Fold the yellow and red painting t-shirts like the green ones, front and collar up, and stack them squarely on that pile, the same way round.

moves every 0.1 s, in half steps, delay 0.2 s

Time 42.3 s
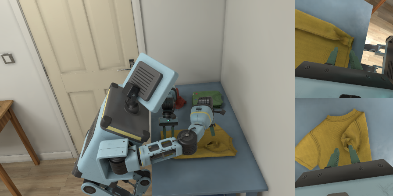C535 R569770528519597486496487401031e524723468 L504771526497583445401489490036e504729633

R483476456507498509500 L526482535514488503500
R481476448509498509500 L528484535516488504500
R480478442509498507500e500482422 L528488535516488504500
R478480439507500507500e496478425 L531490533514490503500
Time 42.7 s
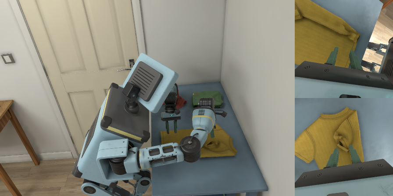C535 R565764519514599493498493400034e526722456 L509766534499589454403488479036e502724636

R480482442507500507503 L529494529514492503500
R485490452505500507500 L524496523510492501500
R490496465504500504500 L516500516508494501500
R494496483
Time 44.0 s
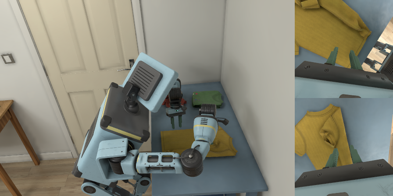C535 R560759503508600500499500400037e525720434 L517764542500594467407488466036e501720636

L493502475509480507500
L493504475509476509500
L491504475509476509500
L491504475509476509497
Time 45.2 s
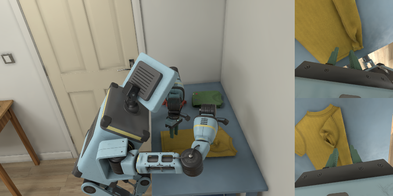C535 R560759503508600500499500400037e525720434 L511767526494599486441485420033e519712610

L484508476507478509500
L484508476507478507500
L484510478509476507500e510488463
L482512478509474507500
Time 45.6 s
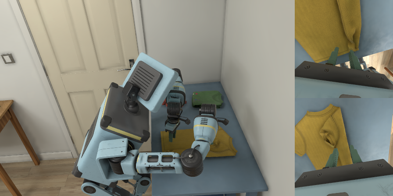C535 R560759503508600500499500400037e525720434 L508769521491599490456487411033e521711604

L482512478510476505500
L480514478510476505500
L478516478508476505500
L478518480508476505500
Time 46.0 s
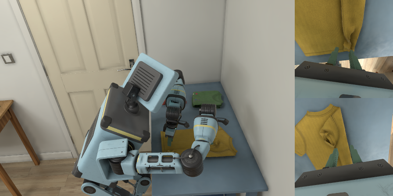C535 R560759503508600500499500400037e525720434 L504771516488599495474492404033e523709595

L480518482508476505500
L480516482508478505500
L483512486506484505500
L489510491504488502500
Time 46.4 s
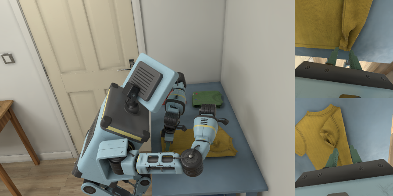C535 R560759503508600500499500400037e525720434 L499775512485599499492497400033e525710587

L494506495
hold
hold
L500504500
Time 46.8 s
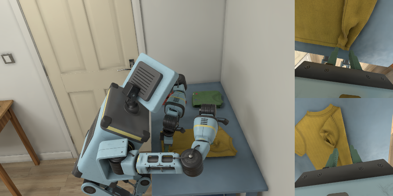C535 R560759503508600500499500400037e525720434 L497777510483599500500500400033e526710583

L500510500
L500514500
L500518500
L500520500500500502500
L500520500
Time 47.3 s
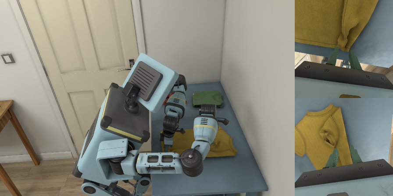C535 R560759503508600500499500400037e525720434 L497779510483599500500500400033e526712583

L500516500
L498512500
hold
L500502500
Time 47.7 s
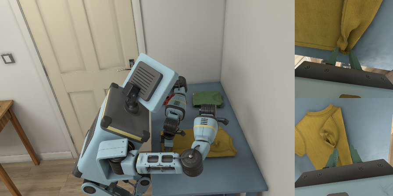C535 R560759503508600500499500400037e525720434 L497783510482598500500500400033e526714583

L500500500500502500497
hold
L500500500500500500500
hold
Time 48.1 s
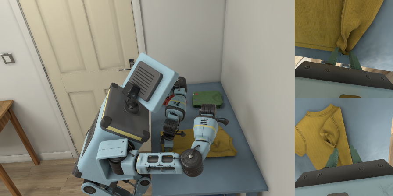C535 R560759503508600500499500400037e525720434 L497784510482598500499500400031e526715583

hold
L500500500500500500490
L500500500500500500490
L500500500500500500493
L500500500500498500490
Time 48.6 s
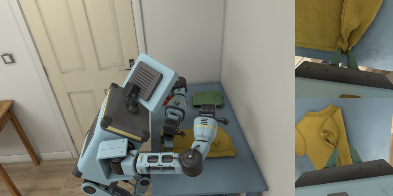C535 R560759503508600500499500400037e525720434 L497784510482598500499500400020e526715583

hold
L502500500500500500495e498490496
L502500500500500498495e498490498
L500500500
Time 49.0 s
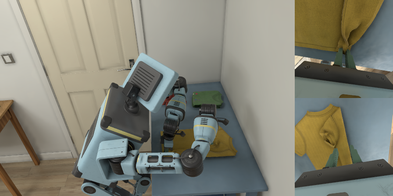C535 R560759503508600500499500400037e525720434 L497784510482598500500500400004e526715583

L500500500502500500500
hold
L500500500
hold
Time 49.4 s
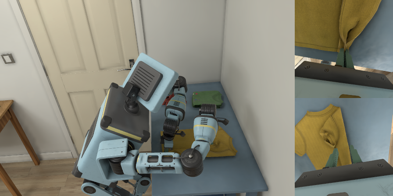C535 R560759503508600500499500400037e525720434 L497784510483598501500501400004e526714582

hold
L500496498
L499488494
L499480488500500502500
L498474482498500504500
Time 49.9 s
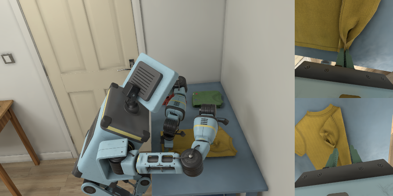C535 R560759503508600500499500400037e525720434 L497783510483598501500501400004e526714582

L498474478
L497478475500502504500
L497486474504502504500
L497496472506502503500
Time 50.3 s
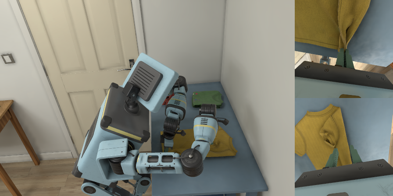C535 R560759503508600500499500400037e525720434 L497778506481598500500500400004e526712580

L497500468508502499500
L496502465510502499500
L496504465510502499500
L498506466510502499500
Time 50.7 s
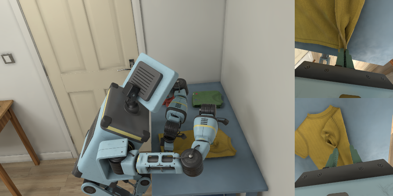C535 R560759503508600500499500400037e525720434 L496777499480598505498505400004e526711571

L497508472508502501500
L496508477506502501500
L500506486
hold
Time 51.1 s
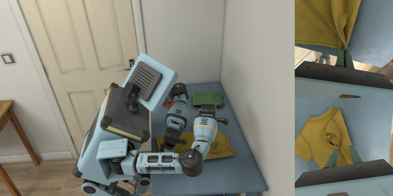C535 R560759503508600500499500400037e525720434 L495778492479597512497512401004e525712560

L500500500500500500500
hold
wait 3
L500504498e498494498
L500508498498498500500
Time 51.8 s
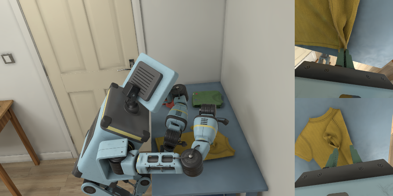C535 R560759503508600500499500400037e525720434 L495779491480597513496513401004e524713557

L500512496496498500500
L500516496
L498518496496500502500
L498518496494498501500
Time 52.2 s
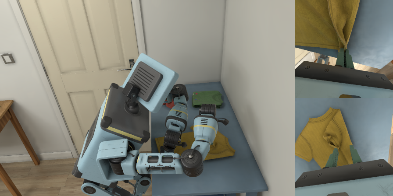C535 R560759503508600500499500400037e525720434 L496781490480597511497511401004e524713557

L500514496494498499500
L502510498
L500506498
hold
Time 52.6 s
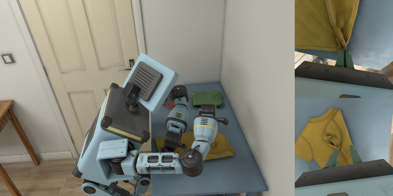C535 R560759503508600500499500400037e525720434 L496784489479598508498507400004e525715558

hold
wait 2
L500502500500500500506
L500502500498500500524
L500500500
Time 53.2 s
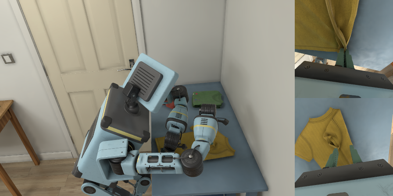C535 R560759503508600500499500400037e525720434 L496784489479598508498507400004e525716558

L502494500498500500508
L504470502494498501500
L505444507490498501500
R500500500 L510438515492498499500
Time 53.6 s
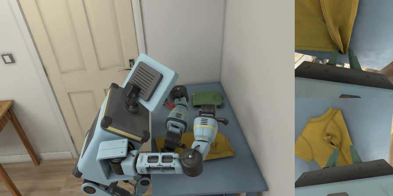C535 R560759503508600500499500400037e525720434 L496783489479598506498506400031e525715560

L516442522494498497500
L524452537496500496500e499468550
L532458554499500494500e497470562
L537466566501500494500e496478572
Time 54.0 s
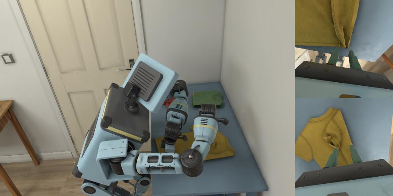C535 R560759503508600500499500400037e525720434 L498772492480598500500500400031e525710567

L540472573e494486578
L541478571500500496500e490488575
L539486569501500494500
L537492564501500494500
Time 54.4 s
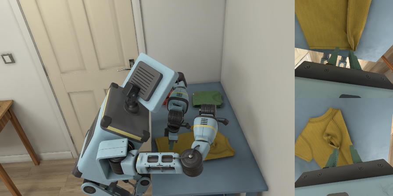C535 R560759503508600500499500400037e525720434 L506764506484599499500499400031e524705582

L538496562500500496500
L538496562502500496500
L537496564501500494500
L537496564501500494500
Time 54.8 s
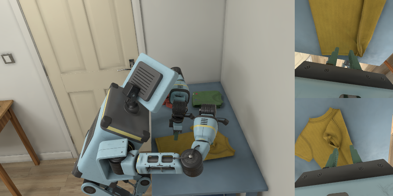C535 R560759503508600500499500400037e525720434 L515761522488599499500499400031e520705601

L538496562500500496500e476502558
L540498563500500496500e474502554
L541498565501500494500e472504553
L539498567501500494500e471504549
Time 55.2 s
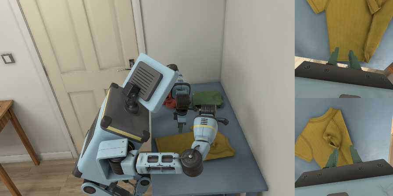C535 R560759503508600500499500400037e525720434 L522760535491600499500499400031e517706611

L539498567501500494500
L541498565501500494500
L541498565
L540500563500500496500
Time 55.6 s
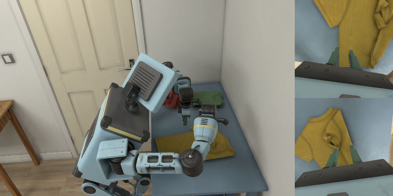C535 R560759503508600500499500400037e525720434 L531760550495600499500499400031e510707623

L536500558501500494500
L529500547
L521500532
L510500517
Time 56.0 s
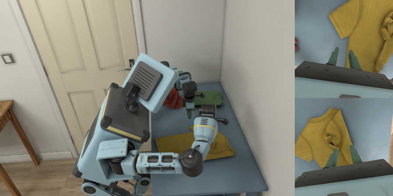C535 R560759503508600500499500400037e525720434 L540760564499600499500499400031e504710631

L504500504
hold
hold
R489504493500498502500 L500500500500500498500
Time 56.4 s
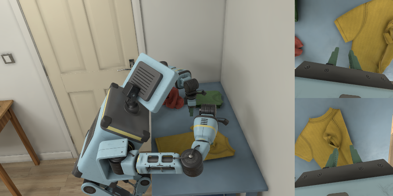C535 R560759503508600500499500400037e525720434 L542760568499600499499499400031e502711633

R475506485500496504497
R460508480499496506500e491490467
R448512474499496508500e488488459
R441514471501496508500e487498454
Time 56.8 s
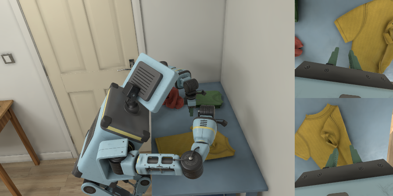C535 R556760501507600500501500400034e524721432 L542760568500600499499499400031e502711633

R437514473501494510500
R434514475499494510500
R434516477499494510497
R432516481501496510500
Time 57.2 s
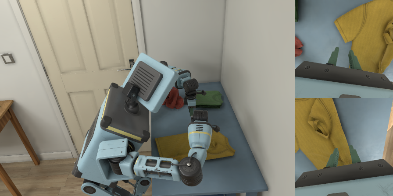C535 R542763495500600500505500400034e521720423 L542760568500600499499499400031e502711633

R431514483501496510500
R433514487499494510500
R433516489499492510500
R431514491501492510500
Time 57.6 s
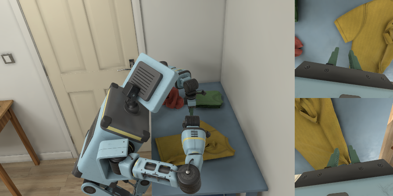C535 R527766490493600500508501400031e519723416 L542760568500600499499499400031e502711633

R432512493501494508500e494506485
R434514495501494508500e495504489
R438512495501494508500
R450510497501496508500
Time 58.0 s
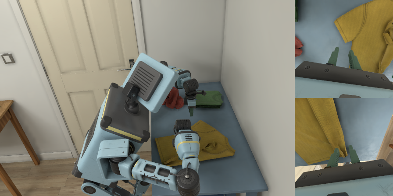C535 R512770488487599500514502401031e518726412 L542760568500600499499499400031e502711633

R466506500500496504500
R482502500500498502500
hold
hold
